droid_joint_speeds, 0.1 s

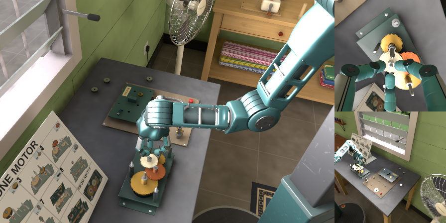R joints -76 9 91 -40 -96 -99, 235 348 106, 0 -1 -100, -98 18 -1, 19, tips 0 -18 151, 15 9 151, -15 9 151. Torso joints 811. Base. Camera -334 617 892, 63 -34 -70, -40 -91 9

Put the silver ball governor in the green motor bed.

[0.35, -0.14, 0.52, -0.08, -0.46, -0.04, 0.84, 0.000, 0.000, 0.000, 0.000, 0.000, 0.000, 0.000, 0.000, 0.000, 0.000, 0.000, 0.000, 0.00]
